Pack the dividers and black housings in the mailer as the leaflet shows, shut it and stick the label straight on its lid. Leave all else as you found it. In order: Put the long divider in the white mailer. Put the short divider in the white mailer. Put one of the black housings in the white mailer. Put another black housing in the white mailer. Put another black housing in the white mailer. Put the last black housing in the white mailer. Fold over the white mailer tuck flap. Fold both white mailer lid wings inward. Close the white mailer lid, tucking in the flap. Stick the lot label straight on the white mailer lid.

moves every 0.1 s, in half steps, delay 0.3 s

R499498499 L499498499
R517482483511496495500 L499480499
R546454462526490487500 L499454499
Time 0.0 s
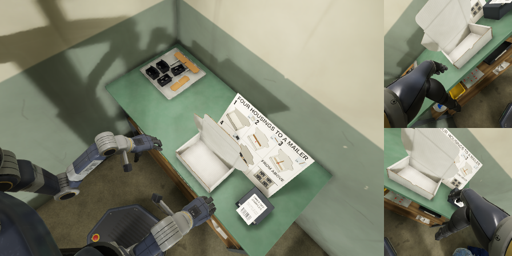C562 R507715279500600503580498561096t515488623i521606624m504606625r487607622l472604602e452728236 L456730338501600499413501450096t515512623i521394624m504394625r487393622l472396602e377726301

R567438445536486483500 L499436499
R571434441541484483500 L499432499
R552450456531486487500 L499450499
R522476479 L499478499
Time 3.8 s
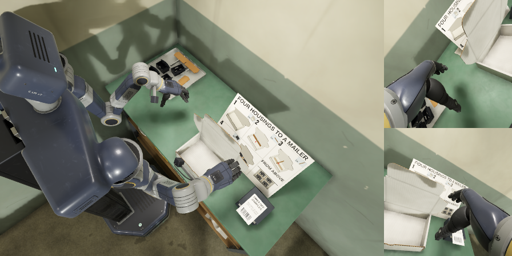C562 R530700311520593530583468545096t515488623i521606624m504606625r487607622l472604602e468726303 L483715396501600499403501474096t515512623i521394624m504394625r487393622l472396602e409723384

hold
hold
hold
hold
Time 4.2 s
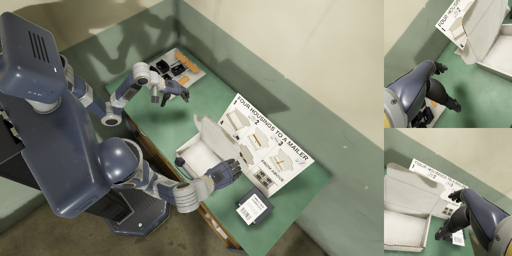C562 R531700312520593530583468546096t515488623i521606624m504606625r487607622l472604602e468726303 L484715397501600499403501474096t515512623i521394624m504394625r487393622l472396602e409723385

R499502501 L499502501
R499510501e500512500 L499510501e500512500
R497524500e503526500 L497524500e501526501
R496536498e500538500 L496538498e500538500
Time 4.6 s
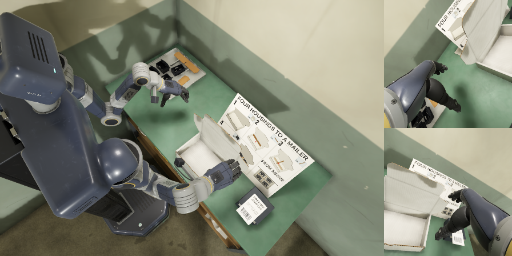C562 R531700312520593530583468545096t515488623i521606624m504606625r487607622l472604602e468726303 L484715397501600499403501474096t515512623i521394624m504394625r487393622l472396602e409723384

R497546500e489544500 L497548500e493544498
R497550500e484544498 L497550500e493544498
R497544500e494542500 L497542500e499542499
R497540500e499540501 L497540500e500540500
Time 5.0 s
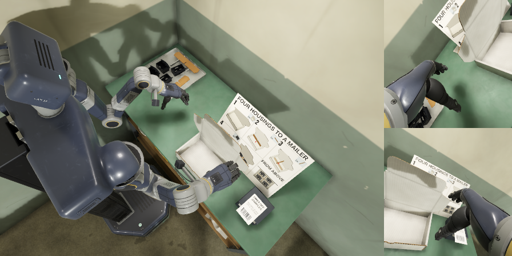C562 R531708312520593530583468545096t515488623i521606624m504606625r487607622l472604602e466734303 L484724397501600499403501474096t515512623i521394624m504394625r487393622l472396602e408731384

R497538500e500540500 L497538500e500540500
R497536500e504540499 L497536500e503540500
R497538500e503540500 L499538499e501540501
R497538500e501540501 L499540499e501540501
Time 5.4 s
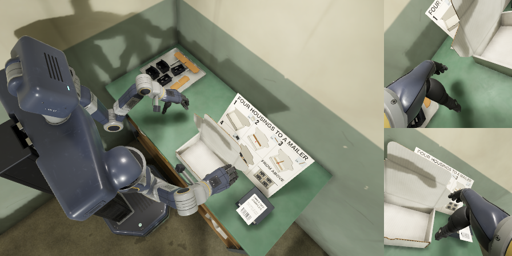C562 R531718312520593530583468546096t515488623i521606624m504606625r487607622l472604602e465743303 L484733397501600499403501474096t515512623i521394624m504394625r487393622l472396602e408740384

R497538500e503540500 L497538500e501540501
R499530499e514538500 L499530501e507538502
R499518499e521528502 L499518501e511528503
hold
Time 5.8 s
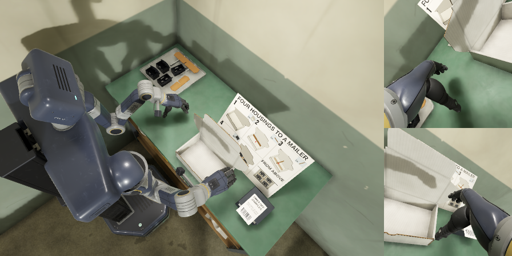C562 R531727312520593530583468546096t515488623i521606624m504606625r487607622l472604602e466752303 L484742397501600499403501474096t515512623i521394624m504394625r487393622l472396602e408749384

hold
hold
hold
hold
